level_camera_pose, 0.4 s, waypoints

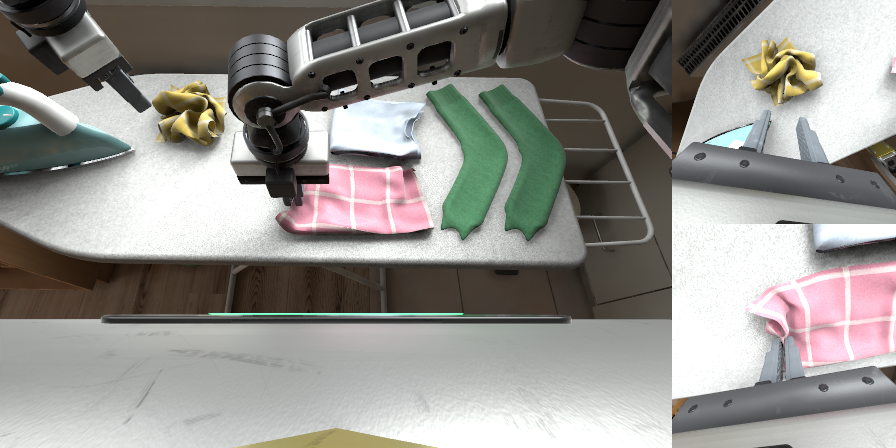R -64 419 232, 0 100 0, 100 0 1, 6. L -279 323 343, 0 98 17, 64 13 -75, 37. Base. Head 0 66. Camera 1325, 0 91 41, 100 0 0
R484605308500600500600500501006 L430581336500598517564513425037 B500500500 E500500

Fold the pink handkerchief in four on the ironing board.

R487599308500600500600500500005 L430581335500599517564513424037 E500497
